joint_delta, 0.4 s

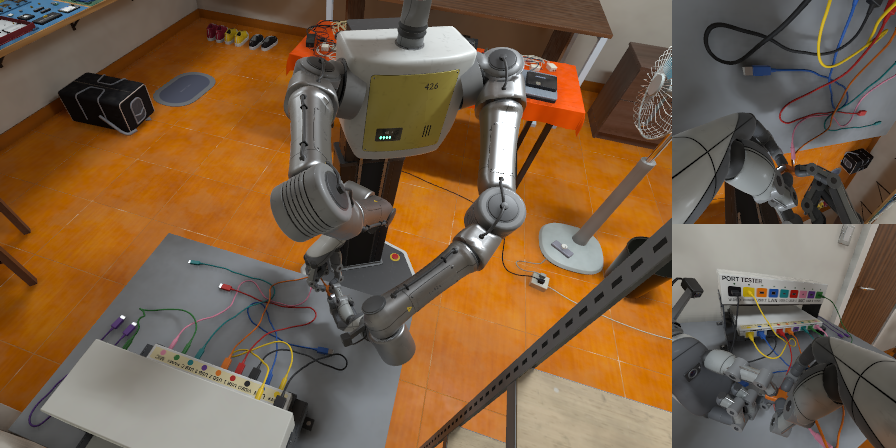R joints 92 32 -128 137 -131 99 38, 403 -253 106, 45 6 -89, 27 -96 7, 2, tips 18 38 122, 18 65 124, 7 48 67, -11 47 59. L joints 75 -4 -79 50 131 -83 71, 413 -246 108, -96 -28 5, 1 12 99, 0, tips 18 -40 123, 19 -63 124, 7 -47 80, -11 -43 71. Torso joints 771. Base. Camera 879 -369 923, -63 17 -76, 21 98 4

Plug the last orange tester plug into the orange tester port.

R500500500500500500500498t502510497i502490496m500500500r500500500 L500500500501500500500500t500491496i502513494m500500496r500500497
